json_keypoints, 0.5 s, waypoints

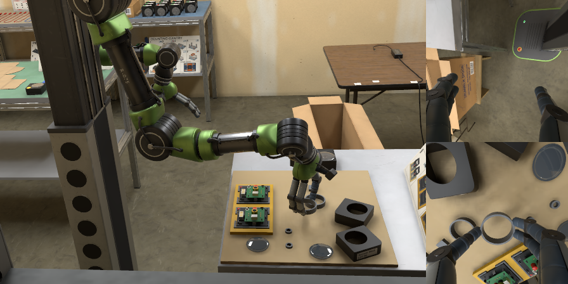R 560 -243 993, 0 0 -100, -54 -84 0, 51, tips 0 -34 145, 12 34 147, -12 34 147. L 137 220 1030, 34 0 -94, -94 0 -34, 126, tips 0 75 145, 12 -74 147, -12 -74 147. Base. Camera 489 -1396 1762, -13 88 -45, 99 11 -6
{"right": {"points": [559.6, -242.8, 1112.8, 578.9, -212.7, 992.9, 541.0, -272.5, 992.7], "thumb": [0.0, -34.2, 145.0], "index": [11.5, 33.8, 146.6], "middle": [-11.5, 33.5, 146.5]}, "left": {"points": [96.7, 220.6, 1143.4, 68.2, 220.3, 1005.9, 205.8, 220.1, 1055.0], "thumb": [0.0, 75.2, 145.4], "index": [11.5, -74.1, 146.5], "middle": [-11.5, -74.1, 146.5]}, "base": [0.0, 0.0, 0.000]}

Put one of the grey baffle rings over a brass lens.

{"right": {"points": [462.4, -259.2, 1125.8, 466.6, -230.8, 1006.0, 458.0, -286.1, 1005.6], "thumb": [0.0, -25.0, 143.3], "index": [11.5, 26.8, 145.6], "middle": [-11.5, 26.5, 145.5]}, "left": {"points": [95.9, 220.6, 1143.5, 67.7, 220.2, 1005.8, 205.2, 220.0, 1055.2]}, "base": [0.1, 0.1, 0.000]}
